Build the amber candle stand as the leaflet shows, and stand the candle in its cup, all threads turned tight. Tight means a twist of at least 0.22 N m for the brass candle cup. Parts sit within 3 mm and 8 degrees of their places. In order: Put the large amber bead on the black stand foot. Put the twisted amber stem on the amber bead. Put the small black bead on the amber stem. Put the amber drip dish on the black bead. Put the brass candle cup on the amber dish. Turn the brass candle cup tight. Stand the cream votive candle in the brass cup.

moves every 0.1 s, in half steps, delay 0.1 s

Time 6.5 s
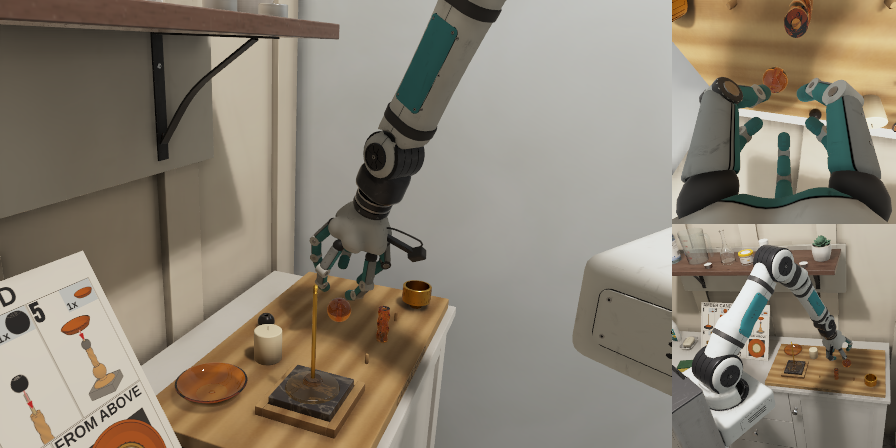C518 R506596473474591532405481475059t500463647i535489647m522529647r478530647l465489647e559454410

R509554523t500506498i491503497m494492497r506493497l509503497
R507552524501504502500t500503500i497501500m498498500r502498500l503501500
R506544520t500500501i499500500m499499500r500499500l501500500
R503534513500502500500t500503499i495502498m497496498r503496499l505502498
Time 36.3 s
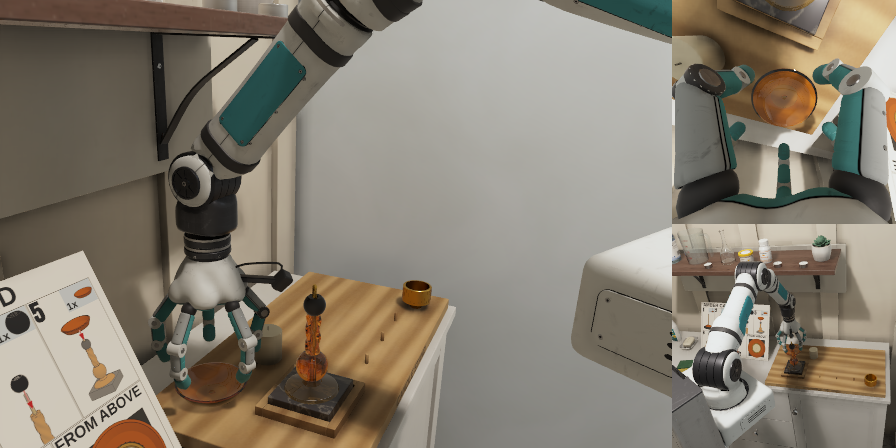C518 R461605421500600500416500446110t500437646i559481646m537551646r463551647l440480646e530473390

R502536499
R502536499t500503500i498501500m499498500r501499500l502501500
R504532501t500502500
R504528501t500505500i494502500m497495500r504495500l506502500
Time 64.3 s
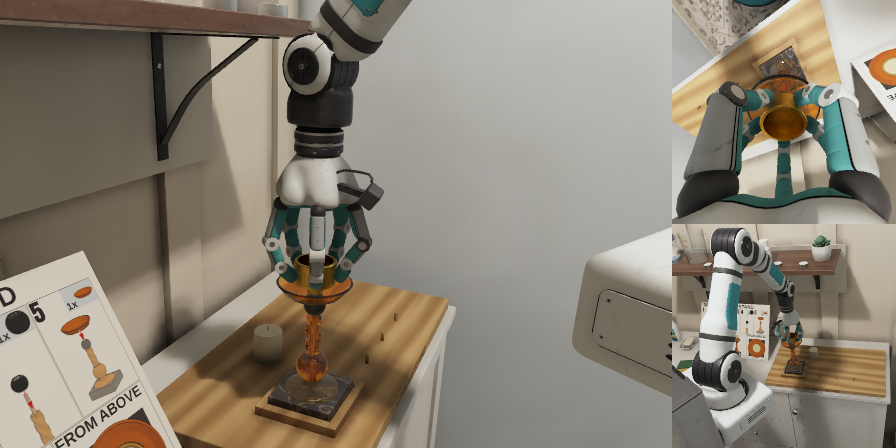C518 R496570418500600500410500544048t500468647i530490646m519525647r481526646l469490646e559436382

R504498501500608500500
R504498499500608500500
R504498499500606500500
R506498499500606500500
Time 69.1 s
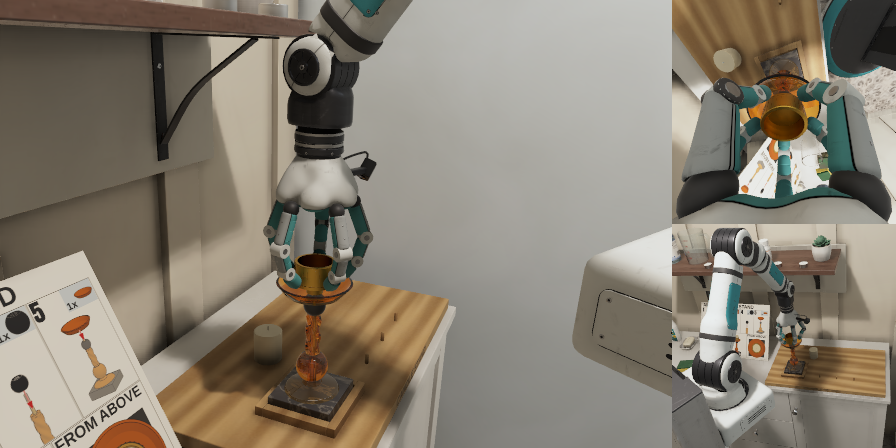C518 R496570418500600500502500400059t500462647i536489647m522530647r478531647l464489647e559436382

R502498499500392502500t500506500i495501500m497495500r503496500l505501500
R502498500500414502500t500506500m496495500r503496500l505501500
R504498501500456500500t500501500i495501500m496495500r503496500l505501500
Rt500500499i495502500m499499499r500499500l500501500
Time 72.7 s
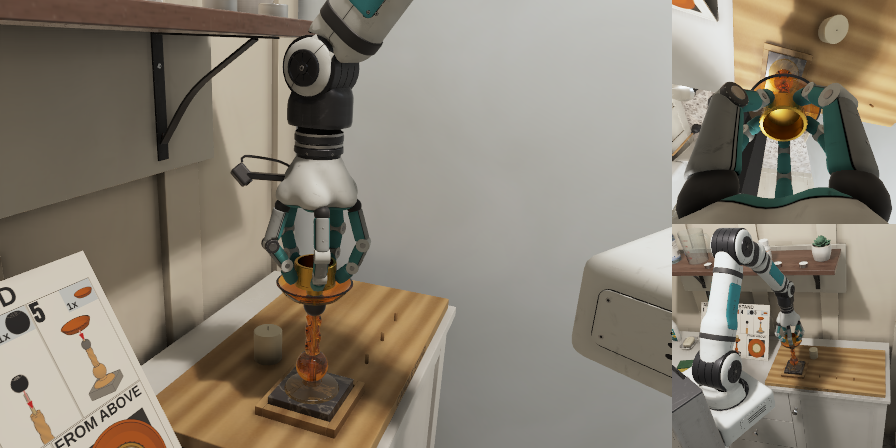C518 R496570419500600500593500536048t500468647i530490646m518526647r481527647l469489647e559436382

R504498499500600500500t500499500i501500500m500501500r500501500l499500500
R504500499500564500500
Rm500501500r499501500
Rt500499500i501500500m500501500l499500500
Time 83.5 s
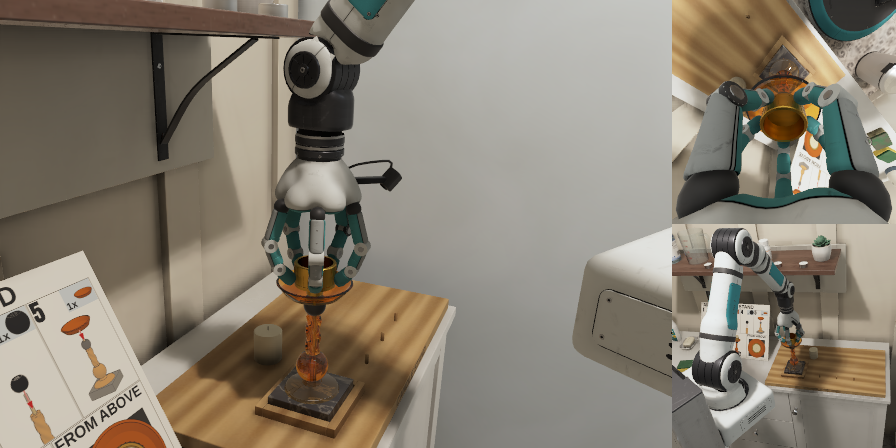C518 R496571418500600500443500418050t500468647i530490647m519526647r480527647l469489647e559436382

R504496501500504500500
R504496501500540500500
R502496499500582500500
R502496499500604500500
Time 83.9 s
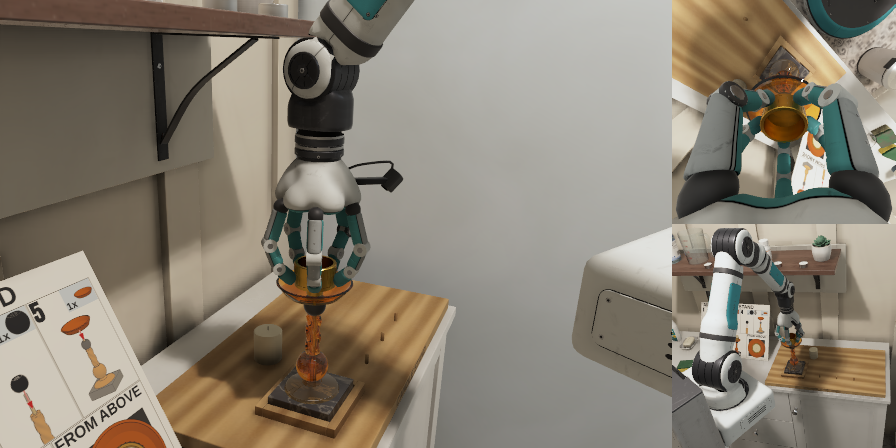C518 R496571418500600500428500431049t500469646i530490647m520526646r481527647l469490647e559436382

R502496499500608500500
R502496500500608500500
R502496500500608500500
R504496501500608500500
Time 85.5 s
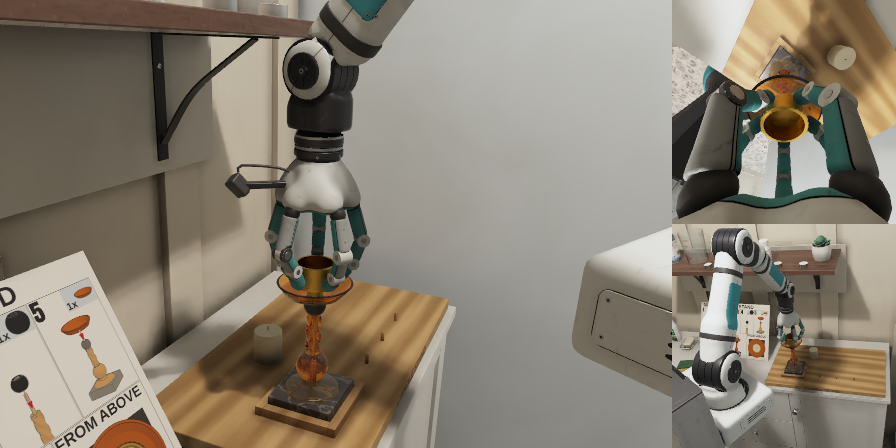C518 R496571418500600500569500572049t500468646i530490647m520526646r481526646l470490647e559436382

R504498501500608500500
R504498499500610500500i488507495m489492496r505489496l513502495
R504498499500606500500
R504496501500570500500i489509495m488493496r503487496l514499495
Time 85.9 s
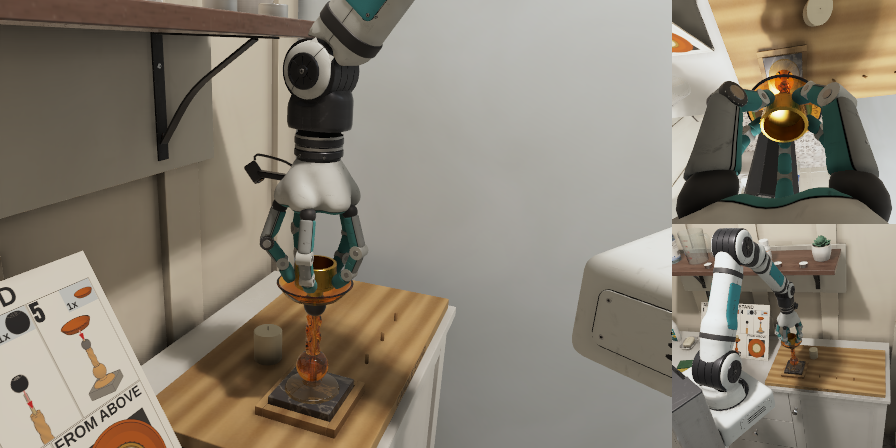C518 R496571418500600500600500501049t500468646i529488646m521525646r482527646l469492647e559436382

R504498499500528500500i489511495m487494495
hold
Ri490512495m486494495l515497495
Rt500507497i491506496m491494496r503490496l511500496
R504496499500504500500t500503499i497504499m496498499r501496499l505499499
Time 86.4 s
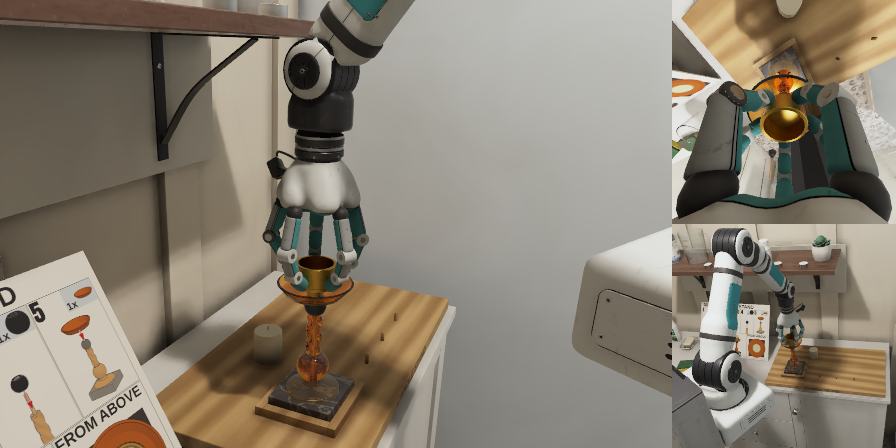C518 R496571418500600500596500472049t500468646i529488646m521525646r482527646l469492647e559436382

Rt500499500i501500500m500501500r500501500l500501500
Rm500501500l499500500
Rm500501500r499501500
R502498500t500499500i500501500m500501500l499499500
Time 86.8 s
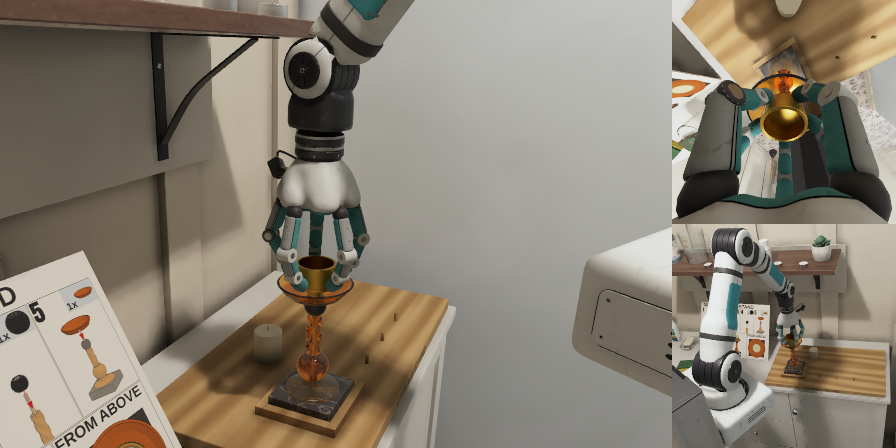C518 R496571418500600500596500470053t500466647i531487647m523526647r481529647l467492647e559436382

Rt500498500i502500500m501502500r498502500l498499500
Rt500494500i507499500m502505500r496504500l495497500
Rt500495500i507500500m501505500
Rt500497500i504501500r498502500l497497500
Rm499502500
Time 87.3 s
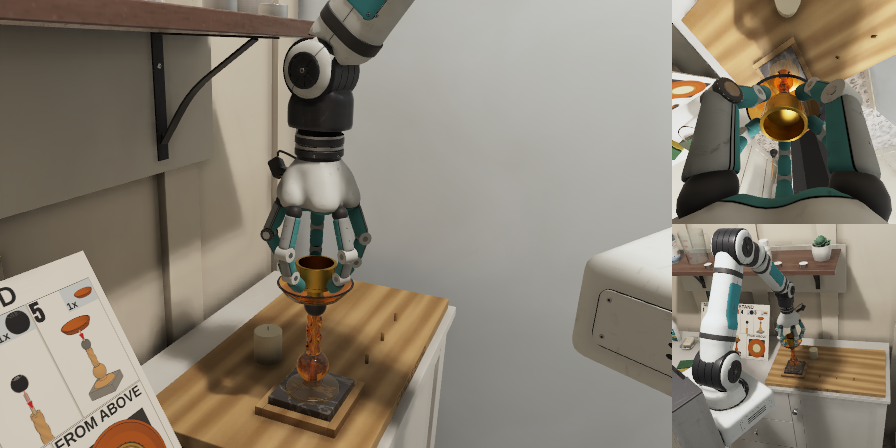C518 R496571418500600500595500470062t500461647i537487647m524530647r478532647l463490647e559436382

hold
hold
R504482501
R507462504t500502500i498501500m498498500r501498500l503500500
R514448511500498500500i497501499m498497499r501497499l504501499
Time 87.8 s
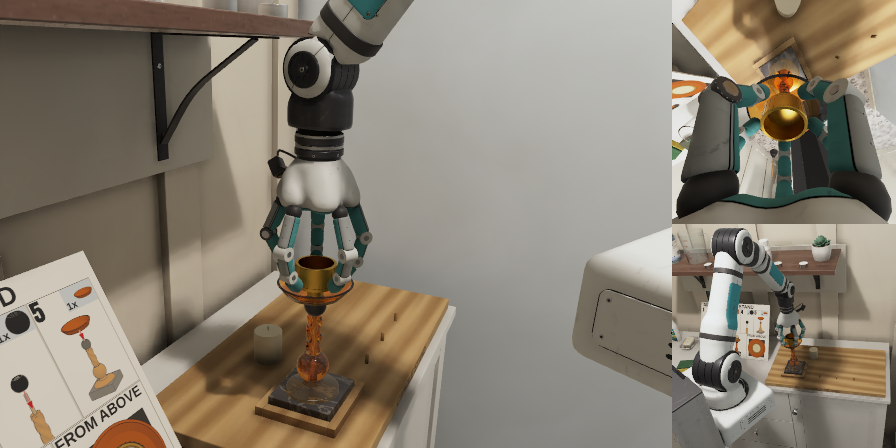C518 R496570418500600500595500470063t500461647i538487647m523532647r477532647l462488647e559436382

R522444520500496500500t500506498i491503497m494492497r505492497l510503497
R525456535501492502500t500502500i498501500m499499500r501498500l502501500
R525478549503488503500t500504499i495502499m497496499r502497499l505501499
R521506569505490505500t500499501i502499501m502503501r498502501l497499501
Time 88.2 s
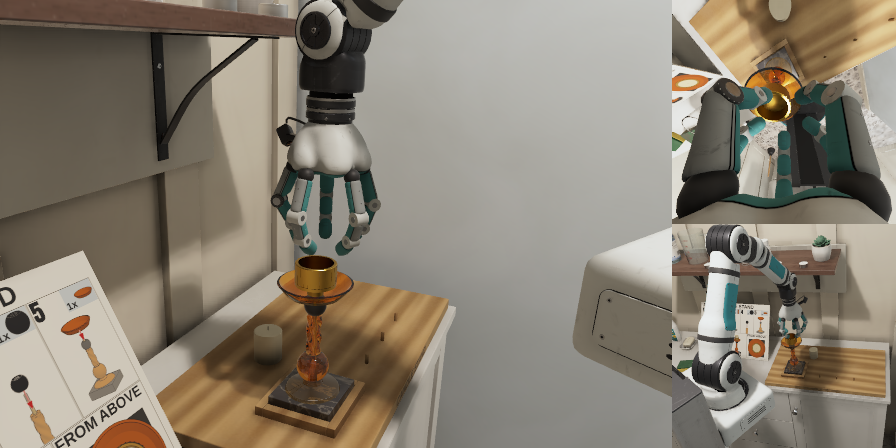C518 R499560423499600500596501473051t500465646i532489645m519527645r480527645l469490645e566431380

R519528585506494508500
R516544590506496508500i503499501r499502501
R510552587509494506500
R499558576511486507500
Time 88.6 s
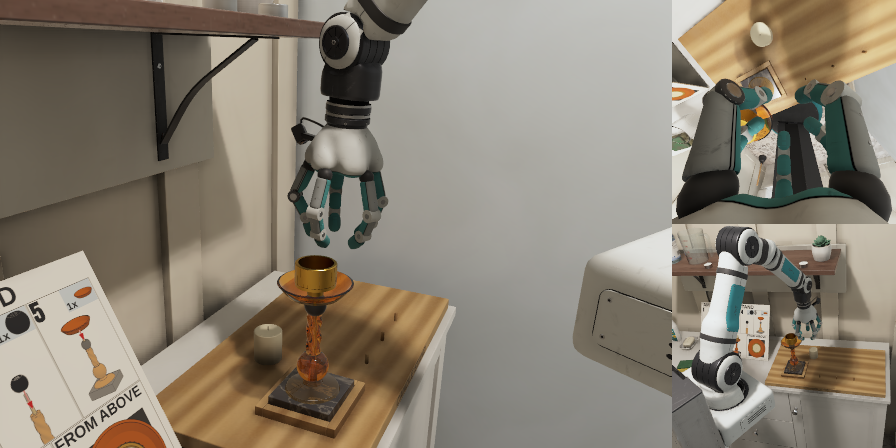C518 R503565440495600504598506479055t500464647i533489646m521529646r479529646l467489646e565435388

R486562560513478507500
R470562538511474505500
R456560514508470502500
R442556493506466501500
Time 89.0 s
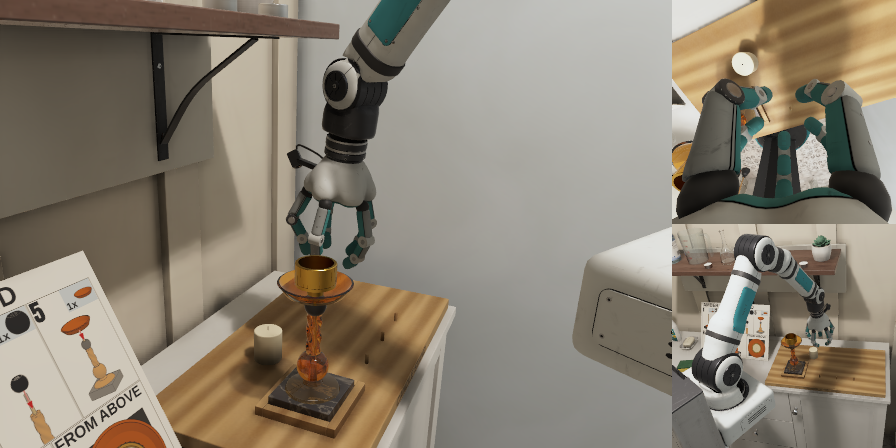C518 R499578453490599510599511493056t500464647i534489647m521529646r479529646l466489646e559444398

R435552479506466501500
R435546470506466501500
R440540467504468501500
R455530473502476500500
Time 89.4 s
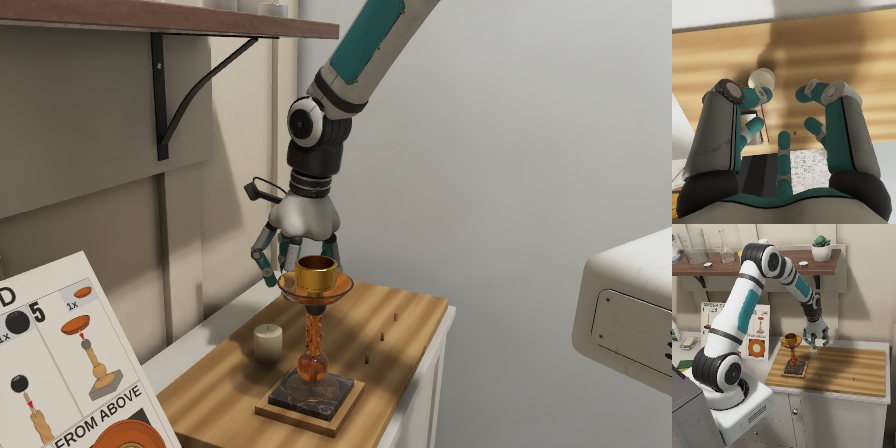C518 R486590450487599510598511518056t500464647i534489647m521529646r479529646l466489646e549454399

R469520482502484500500
R485508492
R497502495
hold
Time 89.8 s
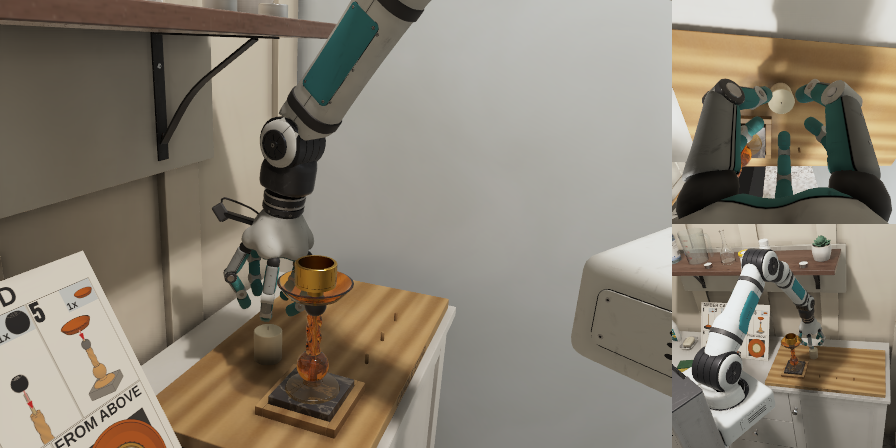C518 R478595446487599510595510531056t500464647i534489647m521529646r479529646l466489646e544459399

hold
R502510500
R502524500
R502534500
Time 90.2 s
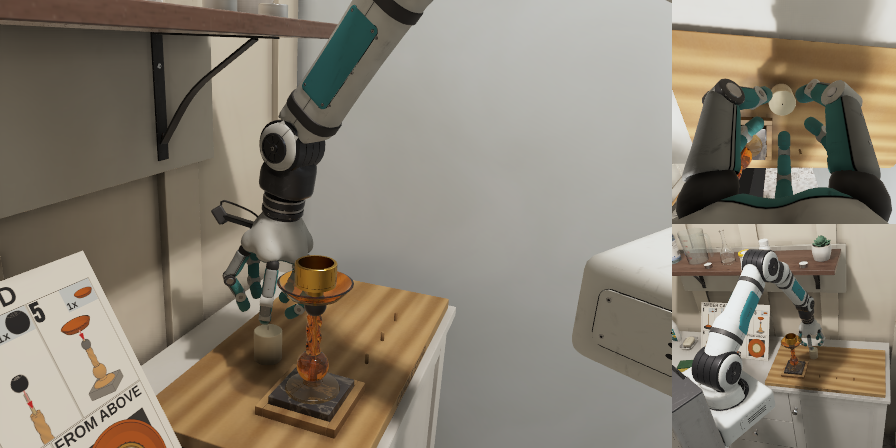C518 R478597446486599510595510531056t500464647i534489647m521529646r479529646l466489646e543460399

R502536499
R504534499
R504530499t500502500i498501500m500499500r500499500l501500500
R502526500t500505500i495502500m498497500r502496500l504501500
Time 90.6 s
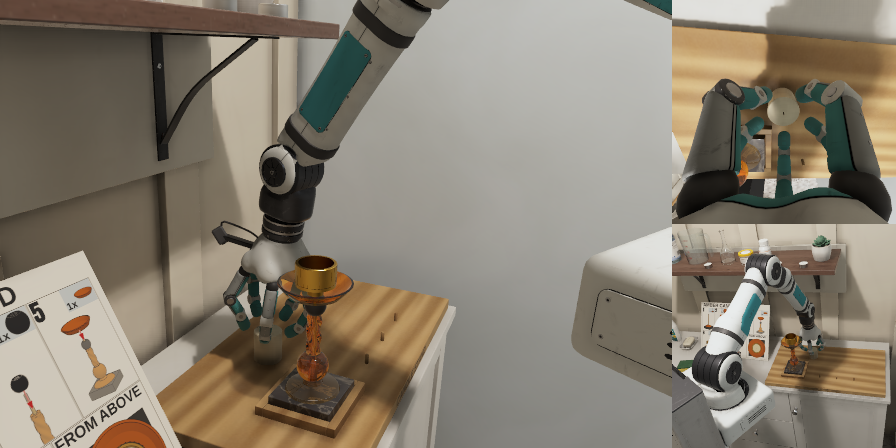C518 R478605446486599510595510531056t500464647i534489647m521529646r479529646l466489646e541465400

R502524499t500505500
R502512499t500505500i495502500m497497500r503497500l504502500
Rt500505500i495502500m498497500r503497500l504502500
Rt500505500i495502500m498497500r503497500l504502500
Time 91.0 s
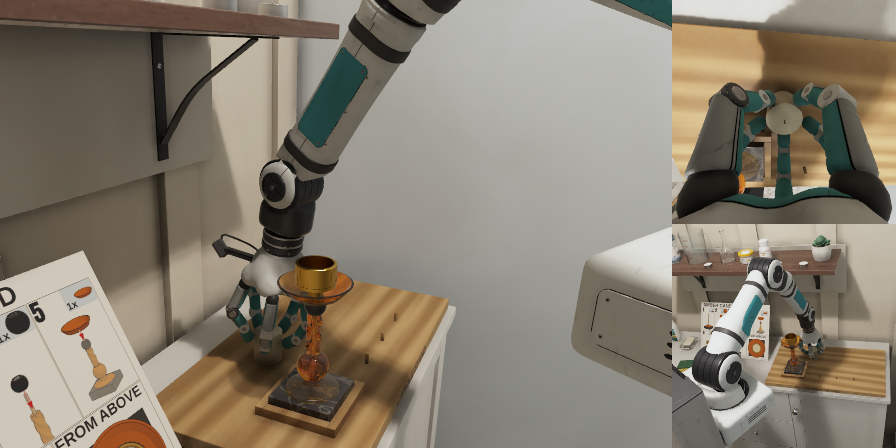C518 R478609446486599510595510531046t500470647i529491647m519526646r481526646l470490646e539468402

Rt500505500i495501500m498497500r502496500l504501500
Rt500500499i499500500m498497501r499500500l505501500
Rt500499499m499499500l500499500
R502496500t500506498i492502497m497496498r504494498l506502498
R501482502t500511497i486504494m494491495r508489495l511504495
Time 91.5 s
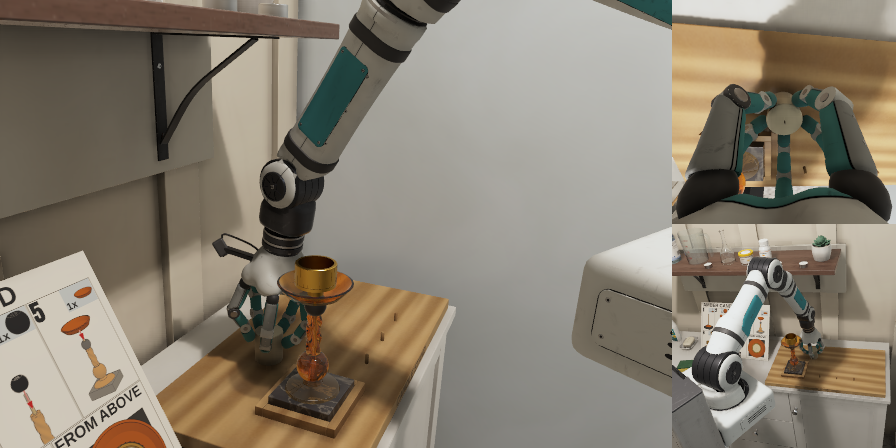C518 R478609446486599510595510531043t500472647i527492647m517524647r482525647l473491647e539468402

R503466505t500513495i483505492m491488493r510486493l516505492
R504454519503502503500
R507448532504504507500
R511450533504506507500
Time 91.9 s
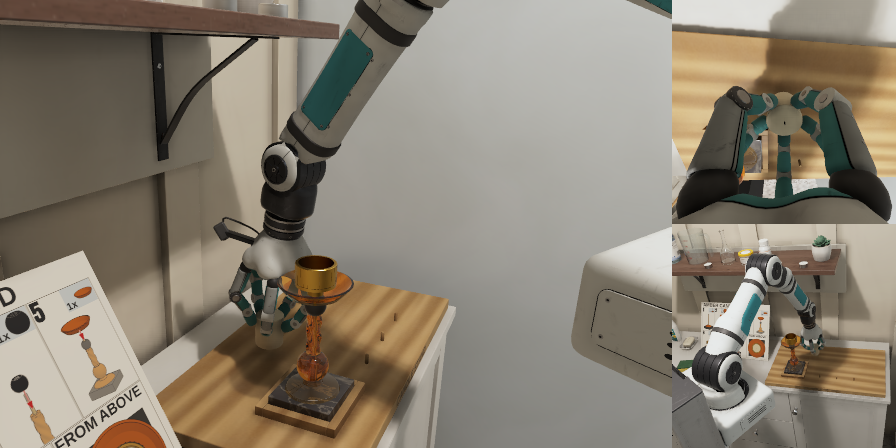C518 R478600450484598512595512530039t500475647i525492647m516523646r483524647l474492646e543463401

R518448529506506508500r510486493
R528434513506504508500
R541418493503504505500
R548410480501504502500
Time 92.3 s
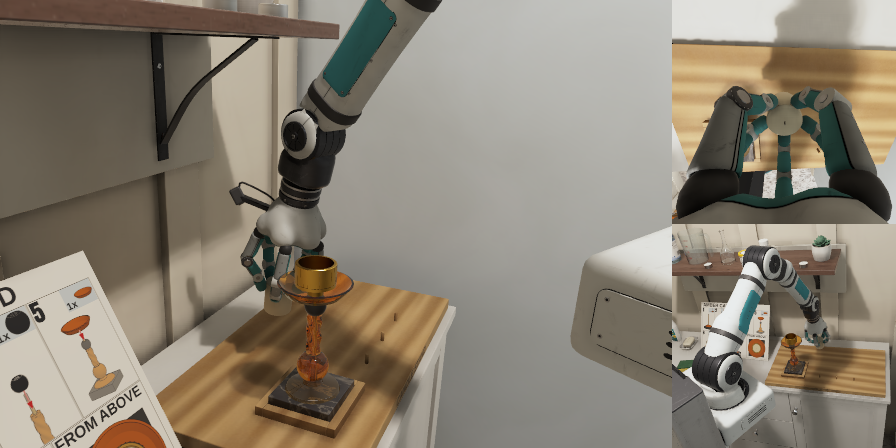C518 R482589453480597516595515527039t500475647i525492647m516523646r483524647l474492646e548456400

R552410473501502502500
R551412467
R548412460502500500500
R544416451501498502500
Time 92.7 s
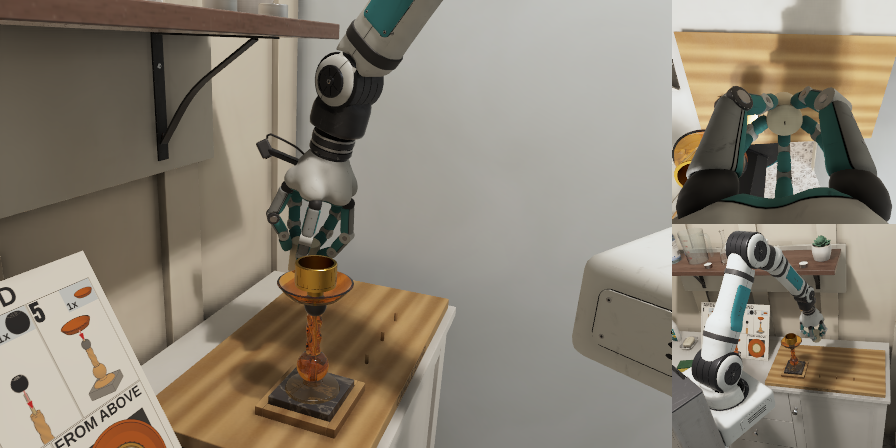C518 R492570447478596518595517526039t500475647i525492647m516523646r483524647l474492646e560440391

R537422441502496500500
R523438429495490495500
R507454419491486488500
R493474416489484485500
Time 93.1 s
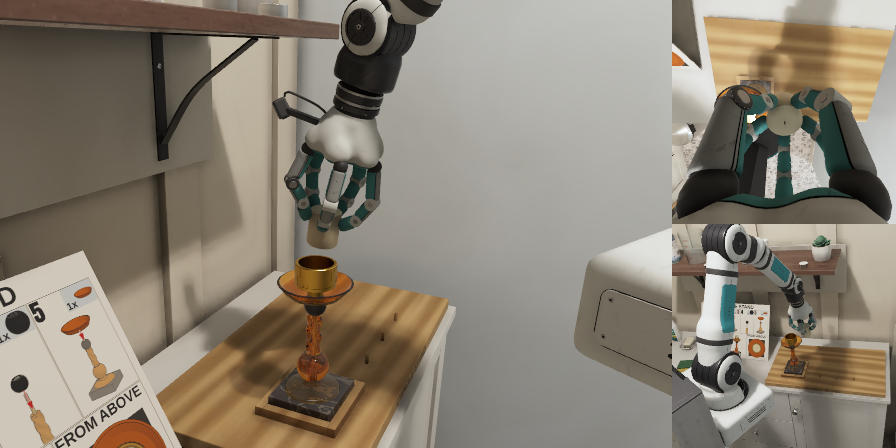C518 R498555434479596516594516531039t500475647i525492647m516523646r483524647l474492646e573428379

R488488421489484485500
R489500442492488490500m492488493r509485492
R494510466495492495500
R499510485
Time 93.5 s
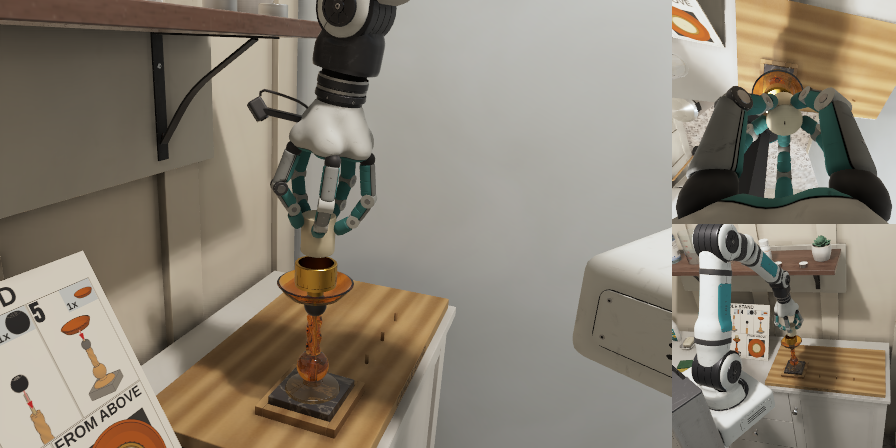C518 R496554419486599509591509539039t500474647i525492647m516523646r483523646l474492646e572427374

R501502494498498500500
hold
hold
hold
R504500501
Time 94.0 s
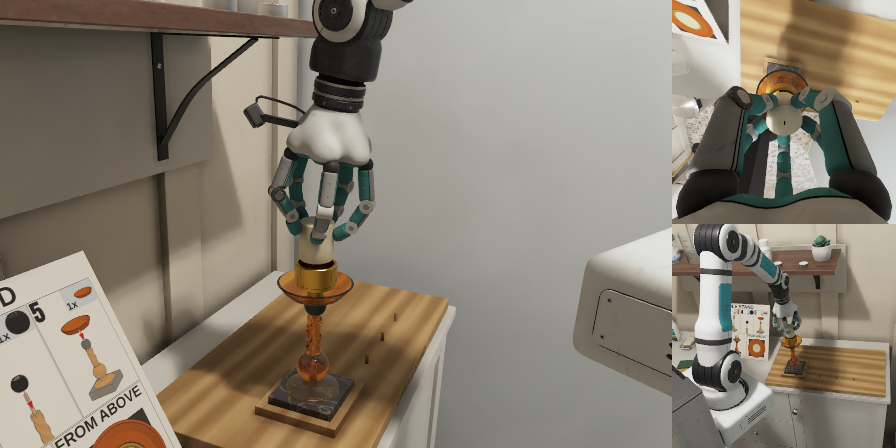C518 R496555418487599508591509540039t500474647i525492647m516523646r483523646l474492646e572427374

R504504501
R504508501
R502508499
R502508499
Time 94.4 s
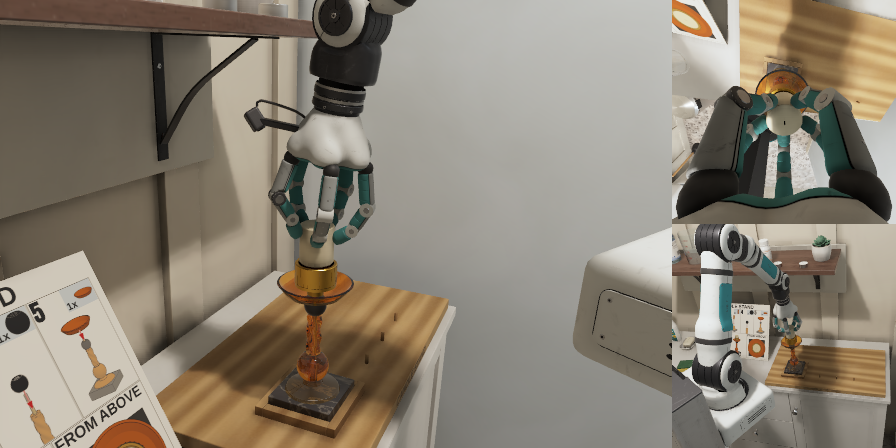C518 R496557418487599507591509540039t500474647i525492647m516523646r483523646l474492646e571428375

R504510499
R504510501
R504508501
R502508500
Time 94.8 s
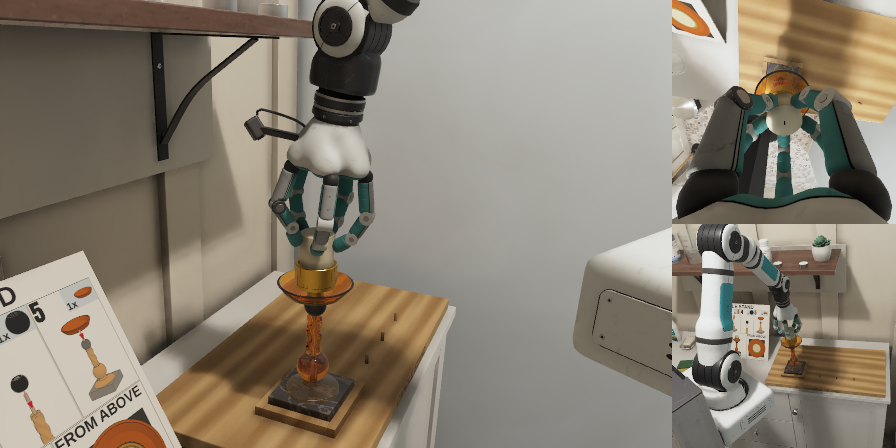C518 R496559418487599508591509540039t500474647i525492647m516523646r483523646l474492646e570428375

R502510499
R502510499
R504508499
R504508501
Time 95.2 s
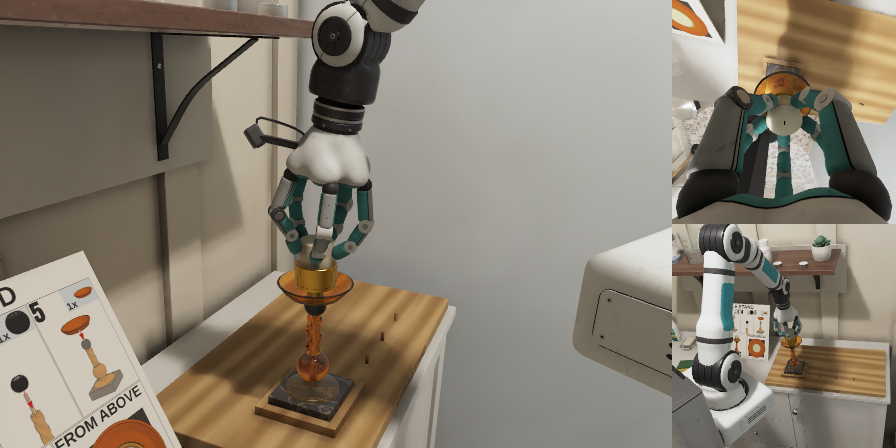C518 R496561418487599508591509540039t500474647i525492647m516523646r483523646l474492646e569429376

R504508501
hold
R502500499
hold
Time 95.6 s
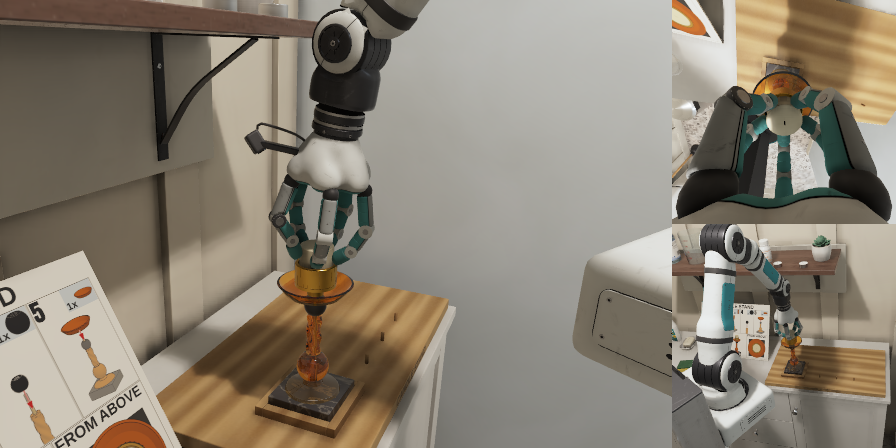C518 R496563418487599508591509540039t500474647i525492647m517523646r483523646l474492646e568430377

hold
Rt500508497i488504495m494491496r506489495l512503495
Rt500503499i496501499m498497499r502496499l504501499
Rt500499500i501500500m500501500r500501500l499500500
hold
Rt500499500m500500499r499500500
Ri500500499m500500499r499500500l499500500
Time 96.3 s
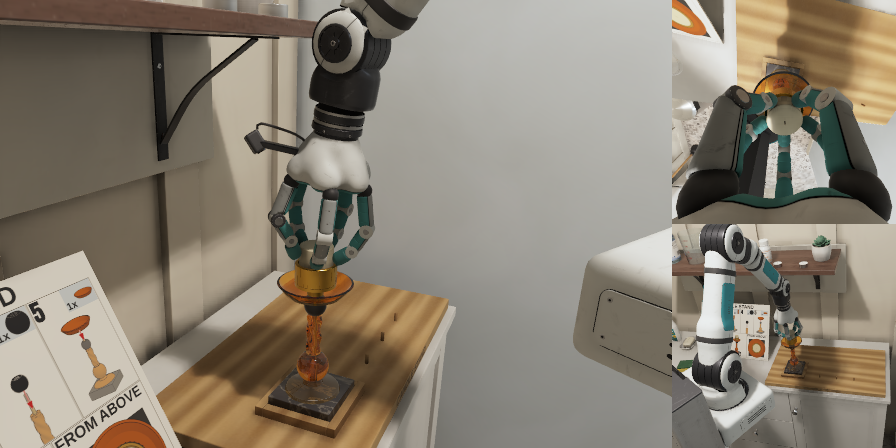C518 R496563418487599508591509540043t500473647i527492647m518524646r482525647l472492647e568430377

Rt500497500i502499500m502502500r498502500l497499500
Rt500492499i508497499m504506500r496506499l493497499
Rm505506501r496506500l494497500
Rt500495500i505498500m503504501r498503500l497498500
R504494501l498499500
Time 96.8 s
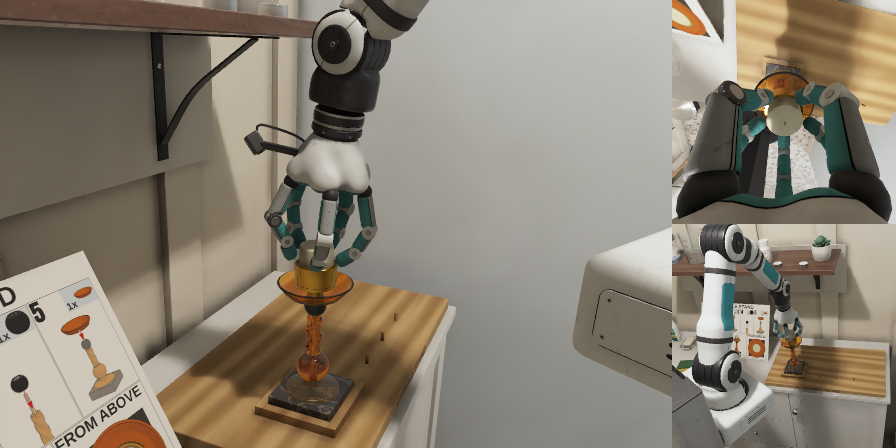C518 R496563418487599508591509540055t500466646i533490646m521529646r479529646l467490646e567430377

R506482499t500496500i504498500m502503500r498503500l496499500
R507466497t500493500i507498500m504506500r496505500l493498500
R509458496501500502500i506498500m503504500r497504500
R512458495504500507500
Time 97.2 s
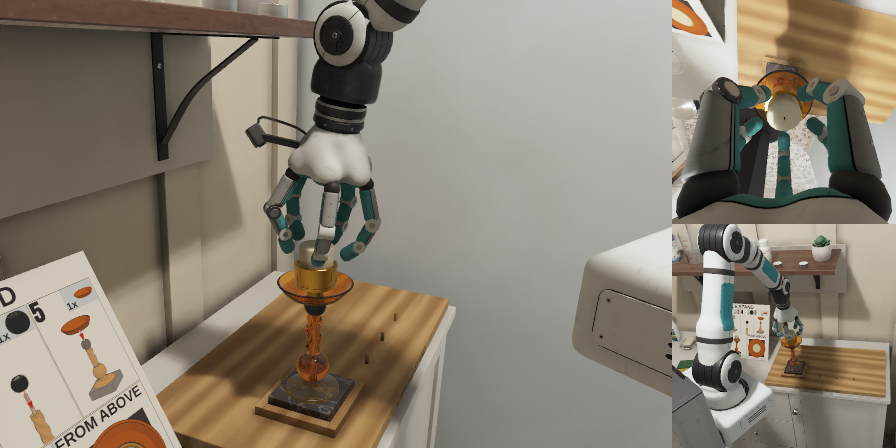C518 R496560418486599508591509540064t500461646i537488646m524533647r476532647l463488646e570428375

R516460493507500512500
R518460492509500514500
R526462488509500514500
R531466481509500514500
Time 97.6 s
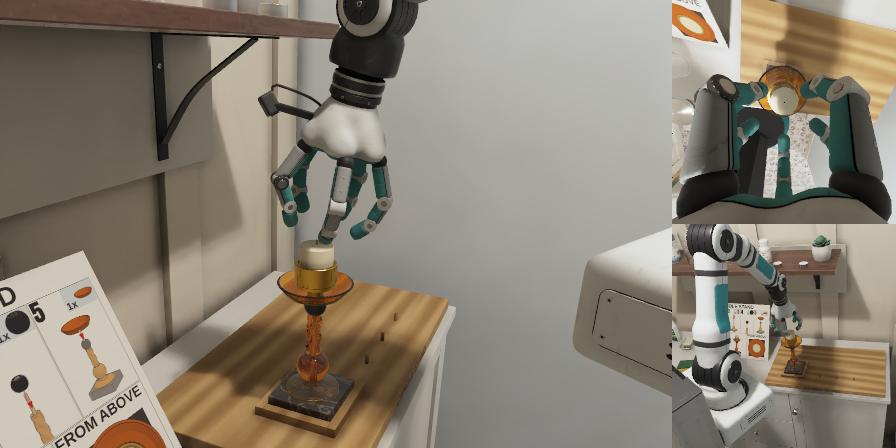C518 R499550417478597513590515541069t500457647i541487647m525535647r475534647l460487646e582423368

R536476478508500516500
R536486478508500516500
R533498481509500514500
R526506488508500510500
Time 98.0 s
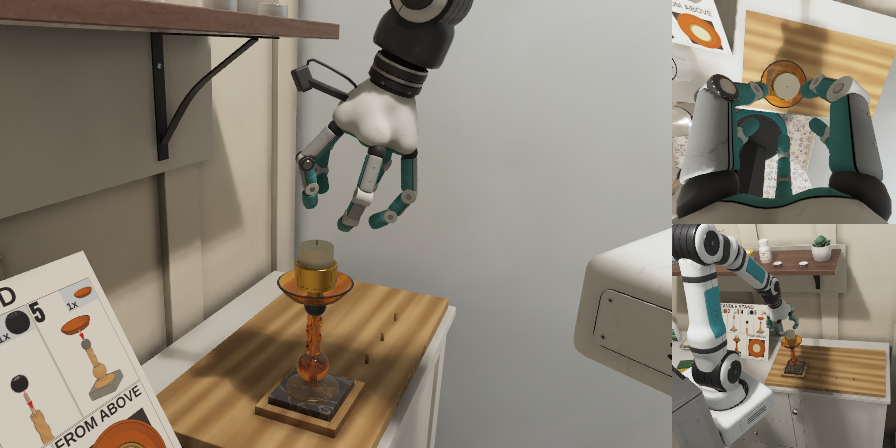C518 R506546412466592519588523542070t500457647i541487647m525535647r475534647l459487646e593420361

R514506493503500505500
hold
R504500501
hold
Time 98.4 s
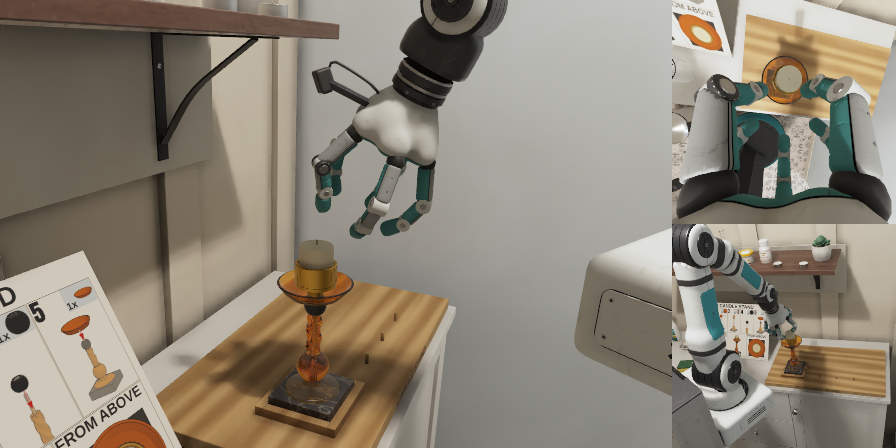C518 R508547411463591522587525543070t500457647i541487647m525535647r475534647l459487646e595420361

hold
hold
R502498500
hold
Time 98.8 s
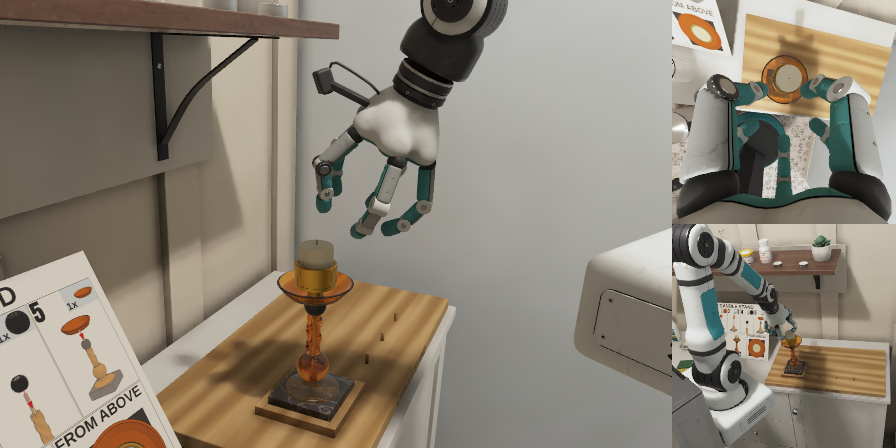C518 R508547411464591522587525543070t500457647i541487647m525535647r475534647l459487646e595420361

hold
hold
hold
hold
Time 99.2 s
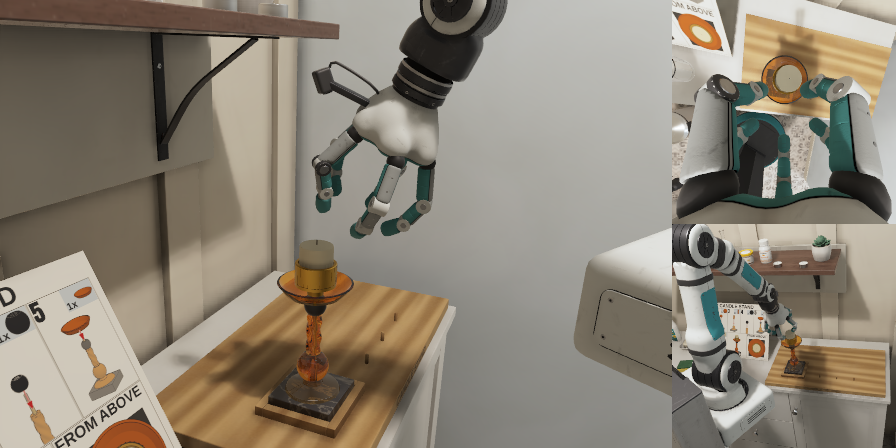C518 R508547411464591521587525543070t500457647i541487647m525535647r475534647l459487646e595420361

done
